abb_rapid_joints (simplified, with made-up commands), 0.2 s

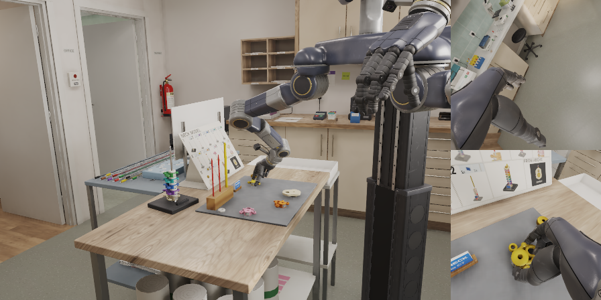R joints 63 65 127 79 -14 -59 -76, 61 -659 23, 41 -11 -91, -26 -96 0, 28, tips 15 16 125, 15 76 126, 6 43 74, -10 40 66, -21 40 60. L joints 90 93 -40 107 96 -101 19, 363 379 499, 0 0 -100, -100 0 0, 96, tips 15 12 123, 21 -106 124, 4 -106 125, -13 -107 122, -28 -104 102. Torso joints 738. Base. Camera 831 805 565, -38 -90 -23, -92 40 -4
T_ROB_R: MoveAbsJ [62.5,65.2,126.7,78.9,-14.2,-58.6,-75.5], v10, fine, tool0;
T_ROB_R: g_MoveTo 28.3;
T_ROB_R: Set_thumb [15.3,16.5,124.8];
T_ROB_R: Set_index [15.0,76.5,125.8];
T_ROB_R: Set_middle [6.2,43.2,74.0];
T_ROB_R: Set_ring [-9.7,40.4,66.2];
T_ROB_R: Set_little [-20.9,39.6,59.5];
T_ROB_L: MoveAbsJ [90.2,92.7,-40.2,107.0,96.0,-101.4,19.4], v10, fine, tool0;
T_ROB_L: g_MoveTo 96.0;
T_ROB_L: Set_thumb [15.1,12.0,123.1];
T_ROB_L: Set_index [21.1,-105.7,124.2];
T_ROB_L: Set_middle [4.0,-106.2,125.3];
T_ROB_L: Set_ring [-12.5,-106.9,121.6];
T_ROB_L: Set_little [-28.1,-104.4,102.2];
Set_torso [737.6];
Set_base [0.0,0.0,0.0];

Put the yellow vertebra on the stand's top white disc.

T_ROB_R: g_MoveTo 11.4;
T_ROB_R: Set_thumb [15.4,16.1,123.9];
T_ROB_R: Set_index [15.0,72.6,124.9];
T_ROB_R: Set_middle [6.2,43.3,73.7];
T_ROB_R: Set_ring [-9.7,40.6,66.2];
T_ROB_R: Set_little [-20.6,39.6,59.5];
Set_base [0.0,-0.1,0.0];
